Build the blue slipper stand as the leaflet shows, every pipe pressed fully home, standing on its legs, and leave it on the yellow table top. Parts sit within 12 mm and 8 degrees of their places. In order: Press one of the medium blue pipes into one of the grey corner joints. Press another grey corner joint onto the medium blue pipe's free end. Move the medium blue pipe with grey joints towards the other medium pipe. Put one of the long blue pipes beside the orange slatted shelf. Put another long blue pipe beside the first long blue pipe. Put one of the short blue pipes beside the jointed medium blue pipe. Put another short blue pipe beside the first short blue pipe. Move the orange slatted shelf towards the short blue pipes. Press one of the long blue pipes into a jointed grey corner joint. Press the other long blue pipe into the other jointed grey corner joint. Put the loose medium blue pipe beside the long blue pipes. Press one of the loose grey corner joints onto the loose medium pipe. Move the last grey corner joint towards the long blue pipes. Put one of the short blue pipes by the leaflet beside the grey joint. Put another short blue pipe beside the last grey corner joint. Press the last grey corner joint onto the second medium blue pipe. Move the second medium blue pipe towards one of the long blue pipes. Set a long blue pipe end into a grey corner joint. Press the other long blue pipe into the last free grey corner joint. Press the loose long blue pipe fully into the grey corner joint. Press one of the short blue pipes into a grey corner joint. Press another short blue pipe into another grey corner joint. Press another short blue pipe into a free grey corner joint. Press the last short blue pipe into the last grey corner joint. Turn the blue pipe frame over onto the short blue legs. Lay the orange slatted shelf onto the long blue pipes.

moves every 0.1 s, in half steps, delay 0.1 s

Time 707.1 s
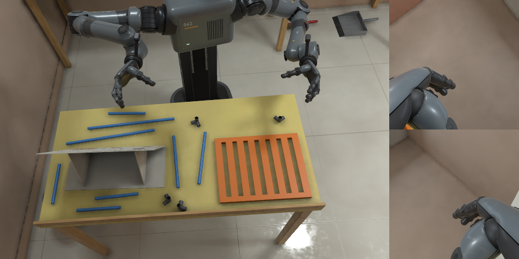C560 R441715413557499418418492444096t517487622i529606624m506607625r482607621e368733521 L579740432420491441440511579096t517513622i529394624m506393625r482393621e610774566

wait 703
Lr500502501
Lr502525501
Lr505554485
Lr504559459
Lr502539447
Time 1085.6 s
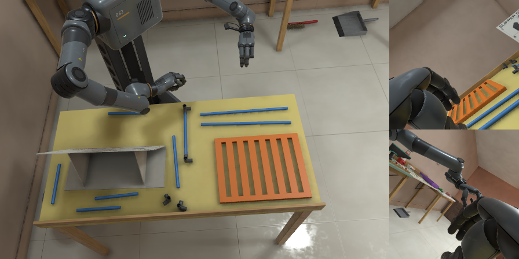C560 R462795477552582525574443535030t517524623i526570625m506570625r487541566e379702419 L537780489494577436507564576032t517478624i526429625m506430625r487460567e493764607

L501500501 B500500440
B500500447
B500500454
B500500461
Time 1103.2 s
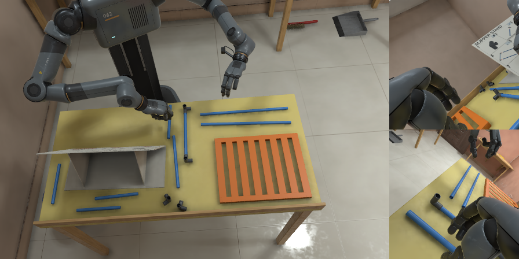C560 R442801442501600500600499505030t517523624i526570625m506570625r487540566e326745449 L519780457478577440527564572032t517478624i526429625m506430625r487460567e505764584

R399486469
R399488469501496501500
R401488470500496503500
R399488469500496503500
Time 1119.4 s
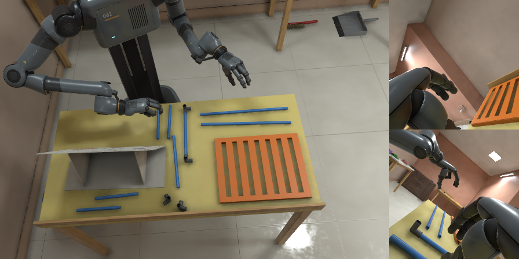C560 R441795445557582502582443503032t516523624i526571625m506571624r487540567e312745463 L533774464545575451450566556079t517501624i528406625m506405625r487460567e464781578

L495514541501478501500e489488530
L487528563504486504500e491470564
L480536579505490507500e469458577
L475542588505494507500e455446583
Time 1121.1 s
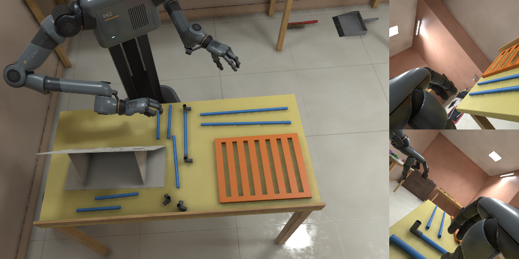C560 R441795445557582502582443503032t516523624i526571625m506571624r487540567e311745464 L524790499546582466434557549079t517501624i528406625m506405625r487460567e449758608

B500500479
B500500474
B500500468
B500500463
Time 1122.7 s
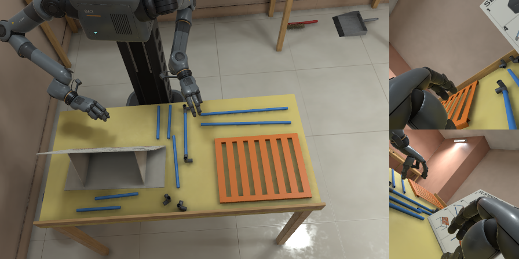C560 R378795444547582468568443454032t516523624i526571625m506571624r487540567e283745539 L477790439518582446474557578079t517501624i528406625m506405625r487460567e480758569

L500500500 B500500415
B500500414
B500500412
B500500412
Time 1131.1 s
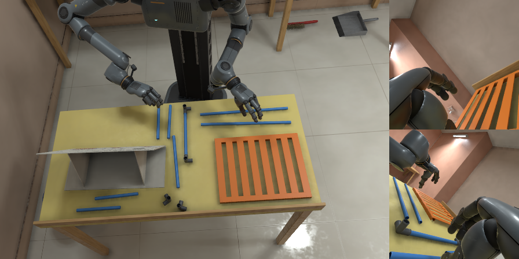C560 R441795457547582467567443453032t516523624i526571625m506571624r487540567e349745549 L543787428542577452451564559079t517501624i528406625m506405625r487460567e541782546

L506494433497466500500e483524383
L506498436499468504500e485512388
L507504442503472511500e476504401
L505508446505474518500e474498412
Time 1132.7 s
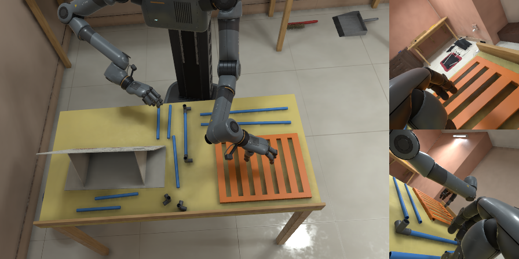C560 R441795457547582467567443453032t516523624i526571625m506571624r487540567e349745549 L548798383510599497401510507079t517501624i528406625m506405625r487460567e522767474

L506508476504488514500
L502504486500494508500
L501502493
L501500499500498500500
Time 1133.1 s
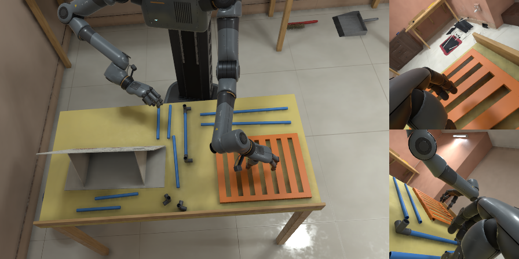C560 R442795457547582467567443453032t516523624i526571625m506571624r487540567e349745549 L548800379500600500400500499079t517501624i528406625m506405625r487460567e521762469

hold
L500498500500500500500
L500500500
L500504506
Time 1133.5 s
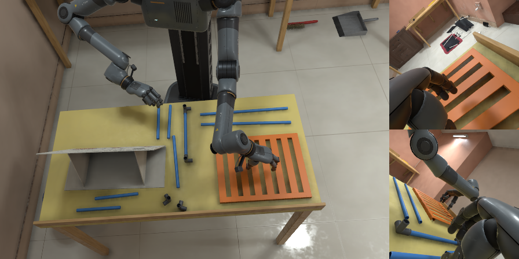C560 R441795457547582467567443453032t516523624i526571625m506571624r487540567e349745549 L548800379500600500400500499079t517501624i528406625m506405625r487460567e521761468

L503510511
L507518519500498500500
L509526526
L507532525500498500500
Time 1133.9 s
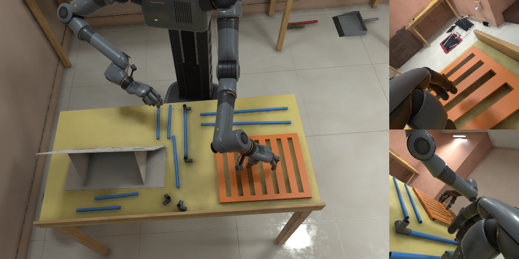C560 R441795457547582467567443453032t516523624i526571625m506571624r487540567e349745549 L549803382500600500400500498079t517501624i528406625m506405625r487460567e522765472

L504536520
L502532510
L502526504
L501518501
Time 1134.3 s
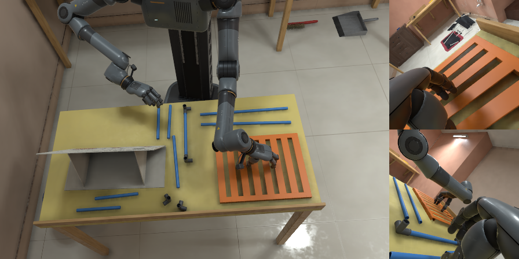C560 R441795457547582467567443453032t516523624i526571625m506571624r487540567e349745549 L550810385500600500400500497079t517501624i528406625m506405625r487460567e522768475

L500512500
L500506500
L500504500t500497500i500502500m500502500r500500499
Lt500493501i500504501m500503500r500500497
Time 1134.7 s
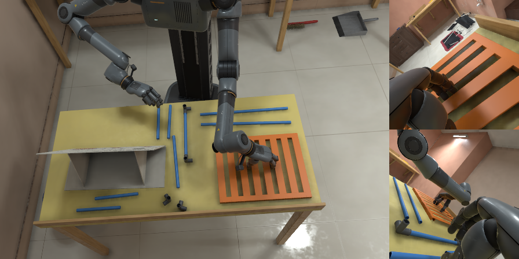C560 R441795457547582467567443453032t516523624i526571625m506571624r487540567e349745549 L550812385500600500400500497077t517500624i528406625m506407625r487460567e522768475

Lt500494500i500503500
Lt500504500i500501500m500499500r500500501
Lt500498500m500503500
Lt501484500i500507500m500509499r500499500
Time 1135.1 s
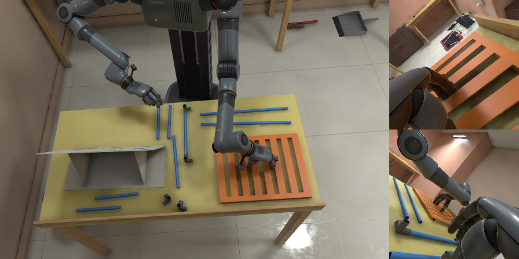C560 R441795457547582467567443453032t516523624i526571625m506571624r487540567e349745549 L550812385500600500400500497074t517499624i528408625m506408625r487460566e522768475

Lt502469498i499514500m500516498r500500497
Lt502468497i499515500m500516498
Lt502468496i499516500m500518498r500500497
Lr500500497
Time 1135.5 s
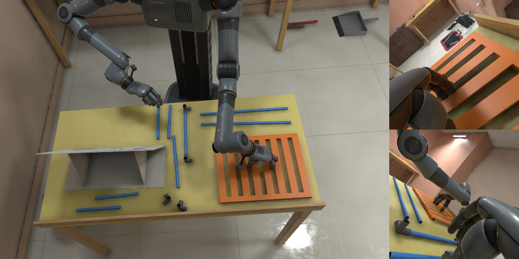C560 R442795457547582467567443453032t516523624i526571625m506571624r487540567e349745549 L550812385500600500400500497069t517495624i528410625m506410624r487460563e522768475

hold
Lr500500497
hold
hold
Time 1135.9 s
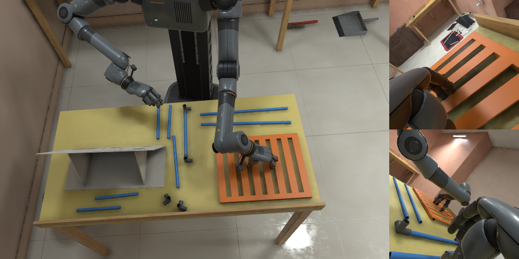C560 R442795457547582467567443453032t516523624i526571625m506571624r487540567e349745549 L550812385500600500400500497068t517495624i528410625m506410624r487460559e522768475

Li499516500r500499498
hold
hold
L499496501i499516500r500499499
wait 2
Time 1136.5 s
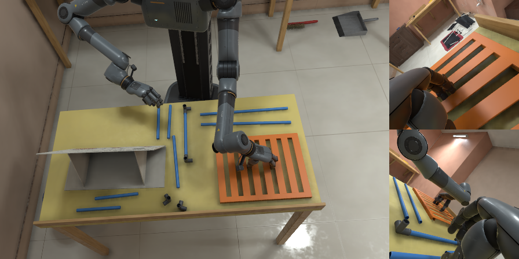C560 R442795457547582467567443453032t516523624i526571625m506571624r487540567e349745549 L550812385500600500400500497068t517495624i528410625m506410625r487458557e522768475

hold
L500492500
L500484500
L500472500
L501464501
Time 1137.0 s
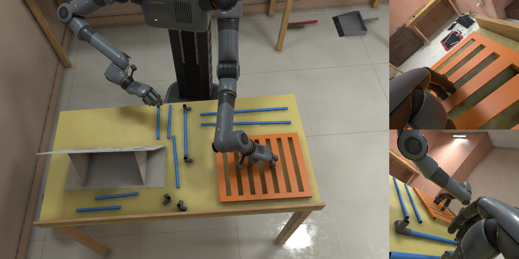C560 R442795457547582467567443453032t516523624i526571625m506571624r487540567e349745549 L550809385500600500400500497068t517495624i528410625m506410625r487458557e522768475

L500458500
L500458500
L500468500
L500482500
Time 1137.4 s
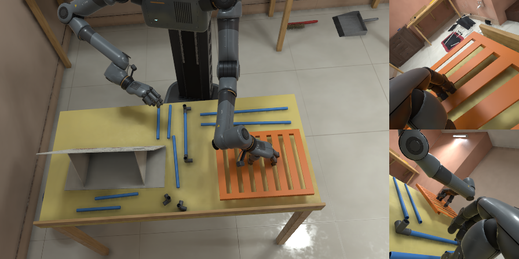C560 R442795457547582467567443453032t516523624i526571625m506571624r487540567e349745549 L550802385500600500400500497068t517495624i528410625m506410625r487458557e522767474

L500490500
hold
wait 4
L499500501
hold
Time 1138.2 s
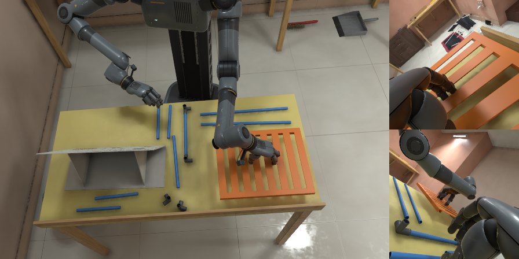C560 R442795457547582467567443453032t516523624i526571625m506571624r487540567e349745549 L550801385500600500400500497068t517495624i528410625m506410625r487458557e522767474

hold
hold
B495500500
B483500500
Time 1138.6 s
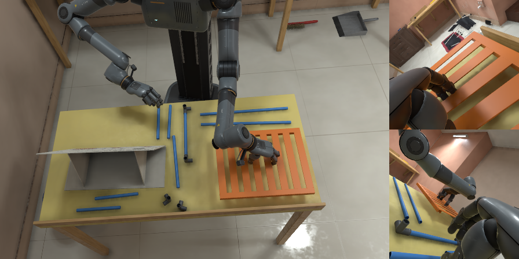C560 R442795457547582467567443453032t516523624i526571625m506571624r487540567e349745550 L550801386500600500400500497068t517495624i528410625m506410625r487458557e522767475

B470500500
B463500499
B468500499
B483500499
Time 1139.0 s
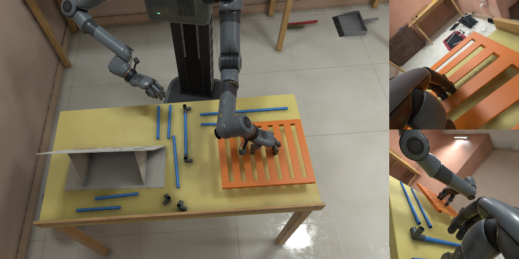C560 R445794472547582467567443453032t516523624i526571625m506571624r487540567e352745563 L554800400500600499400500497068t517495624i528410625m506410625r487458557e525767488

hold
hold
hold
hold
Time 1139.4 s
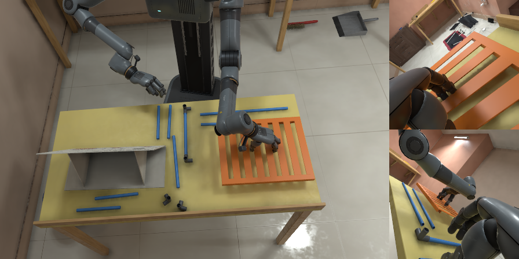C560 R444795470547582467567443453032t516523624i526571625m506571624r487540567e352745564 L553802399500600500400500498068t517495624i528410625m506410625r487458557e525767489

hold
hold
hold
hold
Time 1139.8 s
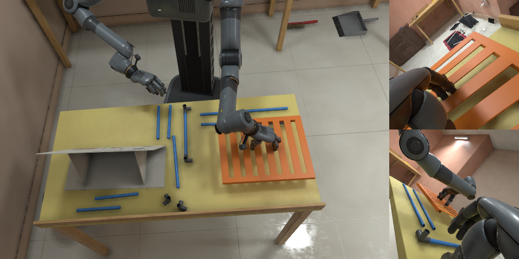C560 R445795471547582467567443453032t516523624i526571625m506571624r487540567e352745564 L553801400500600500400500497068t517495624i528410625m506410625r487458557e525767489

hold
hold
Le518500500
Le543500500
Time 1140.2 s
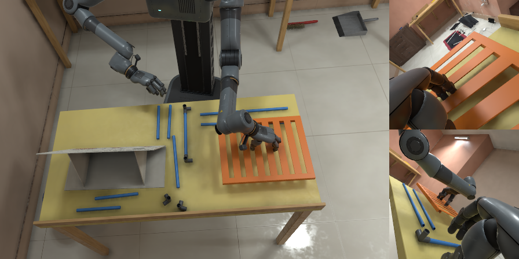C560 R445795471547582467567443453032t516523624i526571625m506571624r487540567e352745564 L553801400500600500400500497068t517495624i528410625m506410625r487458557e527767489

Le557496500
Le559492499
L501496501e558486498
Le556482497
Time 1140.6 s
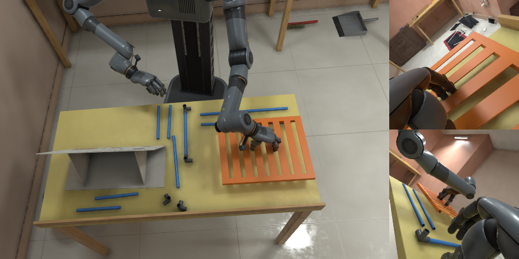C560 R445795471547582467567443453032t516523624i526571625m506571624r487540567e352745564 L553801400501600500400501497068t517495624i528410625m506410625r487458557e539765489

Le556476494
Le555472493
L501496499e552468493
Le549464490
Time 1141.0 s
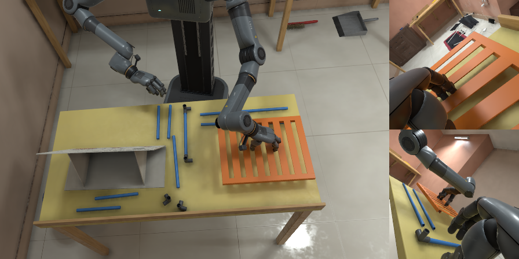C560 R445795471547582467567443453032t516523624i526571625m506571624r487540567e352745564 L553801400501600500400501498068t517495624i528410625m506410625r487458557e550760487

Le548458489
L500494500499500501500e545454489
Le540450488
Le535446485
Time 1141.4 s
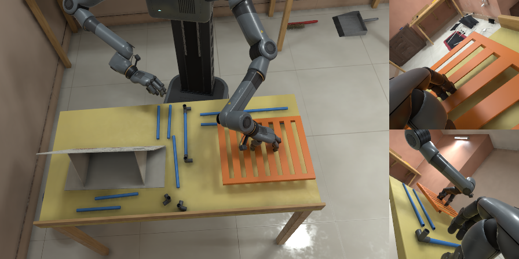C560 R445795471547582467567443453032t516523624i526571625m506571624r487540567e352745564 L553801400500600499400500498068t517495624i528410625m506410625r487458557e560750485

Le530444484
Le526442483
R496496502 L497496503e519452488
R487488502e492484503 L495494509500504500500e516474501
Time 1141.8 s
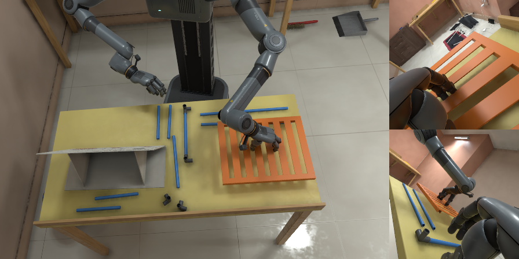C560 R444795471547582467567443453032t516523624i526571625m506571624r487540567e352744564 L553801400500600500400500498068t517495624i528410625m506410625r487458557e565739482

R476476503499500499500e488470508 L487492518500512500500e520490510
R461462505497502497500e486460522 L478492531501520501500e528494520
R448448507e491466540 L468490541500524500500e534494525
R434436508498500496500e499478558 L461488553500530500500e538490529
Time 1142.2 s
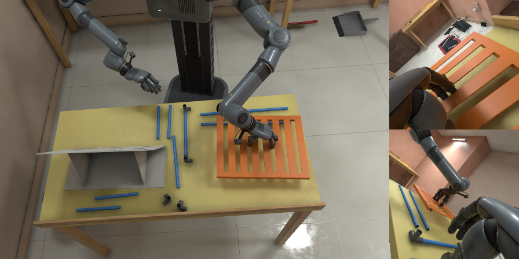C560 R437787472547581465566441453032t516523624i526571625m506571624r487540567e349737569 L549800406500600500401500511068t517495624i528410625m506410625r487458557e571737486

R427426510497500495500 L455488559500534500500
R421422510497502495500 L454486561500536500500
R423424509497502495500 L454488561501536501500
R421424507497500495500 L454488561501538501500
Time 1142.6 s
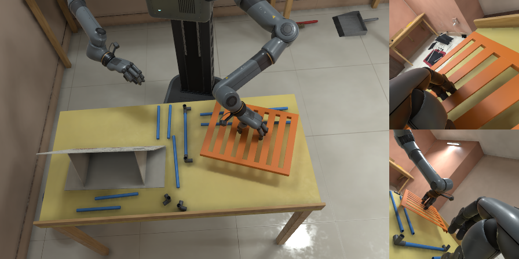C560 R421770474550578463563437454032t516523624i526571625m506571624r487540567e351734583 L539798419500600499407501536068t517495624i528410625m506410625r487458557e579734492

R420424506497502495500e512500540 L454490561501538501500
R418424507497502495500e510498533 L454490558500536500500
R418426507497504495500 L455490554500536500500
R417432509497512495500 L456492549501536499500
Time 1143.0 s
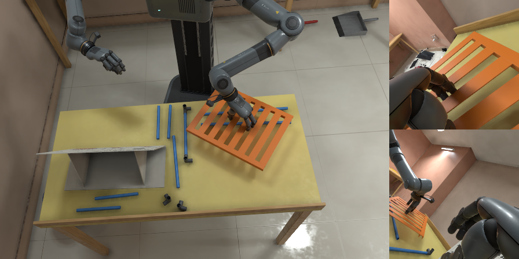C560 R404754475553575459560434455032t516523624i526571625m506571624r487540567e353734591 L529796432500600499421501561068t517495624i528410625m506410625r487458557e584731497

R413438511497520495500 L457494548501536501500
R409442512496526496500e519502541 L456494546501536501500
R406444512494532495500e521498546 L457494548500536500500
R407448511494536495500e524500543 L456494546500536500500
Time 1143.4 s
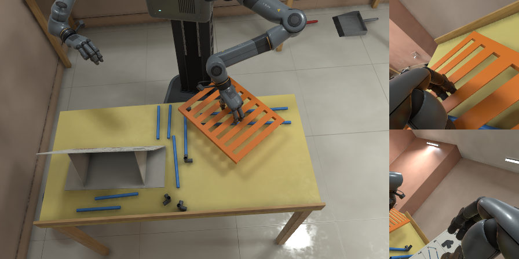C560 R385740476547571447549430448032t516523624i526571625m506571624r487540567e357735600 L520795442500600499440501580068t516495624i528410625m506410625r487458557e586730500

R406448512494538495500e524498540 L456494546501536501500
R409448512494538495500e520494534 L457494545500536500500
R413450511494536495500e516492527 L454494545500536500500
R418454510493532496500e514488523 L443496543500536500500e495530503
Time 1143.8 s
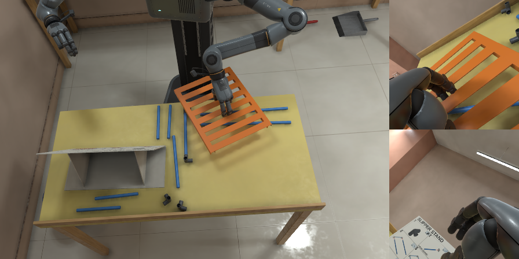C560 R365729478533567433530426440032t516523624i526571625m506571624r487540567e362734607 L510794452500600499464501593068t516495624i528410625m506410625r487458557e587730501

R433462510494526497500 L431498541501534501500e479572511
R455474505496518499500 L419498537501532501500e467578498
R475484501499512499500 L408498534500532500500
R489494501499506499500 L401498527500528500500
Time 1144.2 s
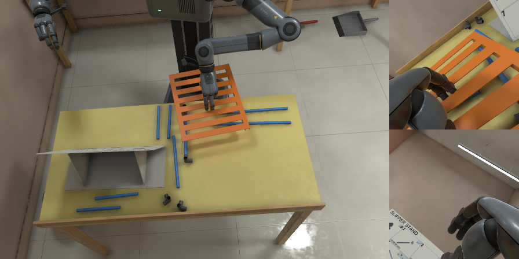C560 R354723479524564427520424439032t516523624i526571625m506571624r487540567e363731610 L493793460500600500488500599068t516495624i528410625m506410625r487458557e580744500

L396500523500522500500
L393502517501516501500e412548451
L394500510e404540452
L394500505500504500500e395530452
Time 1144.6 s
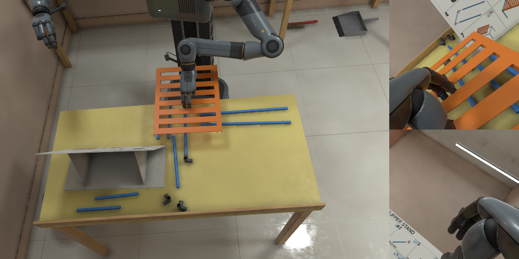C560 R354722479523564427519423439032t516523624i526571625m506571624r487540567e363731610 L470794463500600500500500600068t516495624i528410625m506410625r487458557e561755490

L394502502e394518456
L392502500e393514466
L392502500500500503500e392512476
L394502502e396508485
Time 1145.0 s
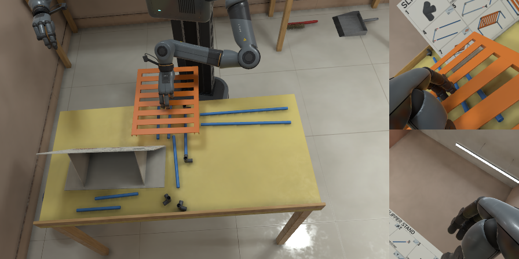C560 R354723479523564427519423439032t516523624i526571625m506571624r487540567e363731610 L447795464501600500501500600068t516495624i528410625m506410625r487458557e537759482

L395502500e398502492
L398502500e399496499
L401504500e404492503
L408506501e413488508
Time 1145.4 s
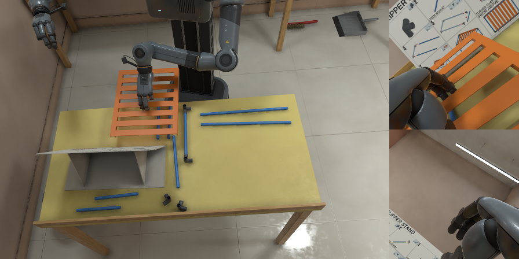C560 R354723479523564427519423439032t516523624i526571625m506571624r487540567e363731610 L425796464501600500501500600068t516495624i528410625m506410625r487458557e515758481

L416510501e421488513
L423514499e430488515
L431518500e436488518
L432518501e437478514
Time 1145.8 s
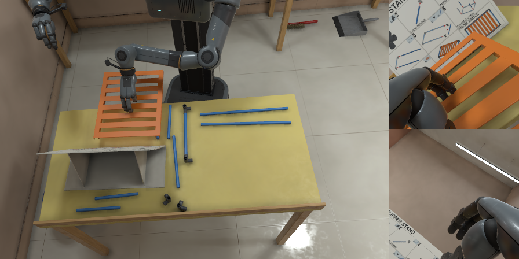C560 R354723479523564427519423439032t516523624i526571625m506571624r487540567e363731610 L407799464501600500501500600068t516495624i528410625m506410625r487458557e499755485

L435516501e440464508
L442514499e445458505
L453512498e454464507
L469508499e469474505
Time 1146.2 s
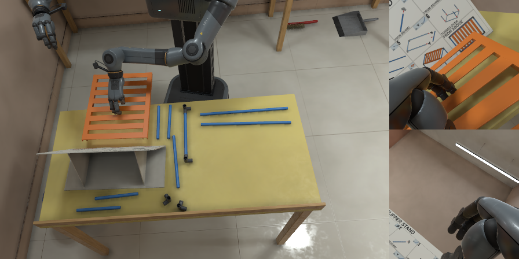C560 R354723479523564427519423439032t516523624i526571625m506571624r487540567e363731610 L394803464501600500501500600068t516495624i528410625m506410625r487458557e486747487

L483502498e482484502
L494500497e494492500
hold
hold
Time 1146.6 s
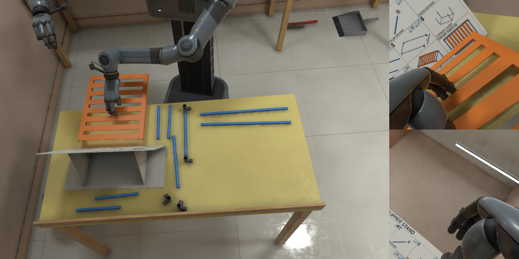C560 R354723479523564427519423439032t516523624i526571625m506571624r487540567e363731610 L392804464500600500501500600068t516495624i528410625m506410625r487458557e484745487

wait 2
L500500497500502500500
L500506494e497490495
L502512489e495488493
L501516484e496490496
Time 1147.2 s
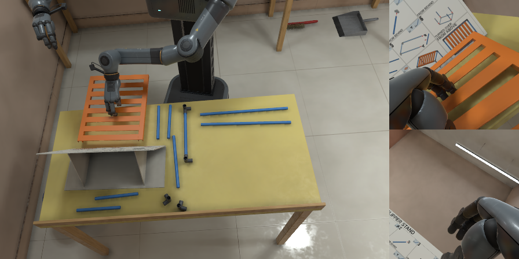C560 R354723479523564427519423439032t516523624i526571625m506571624r487540567e363731610 L392805463500600500502500600068t516495624i528410625m506410625r487458557e483744486

L502518486e497494497
L501518490e496492499
L500514494e494492500
L499512499e494492500
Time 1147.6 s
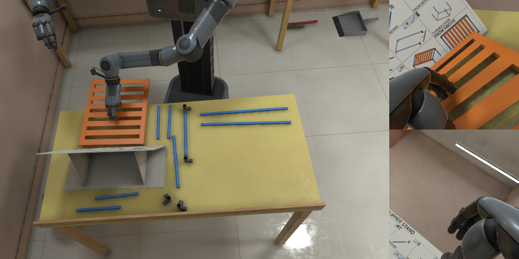C560 R354723479523564427519423439032t516523624i526571625m506571624r487540567e363731610 L392809460500600500502500600068t516495624i528410625m506410625r487458557e482742486

L500512500e496492499
L503512500e494494497
L501510499e497492497
L501506499e496490496
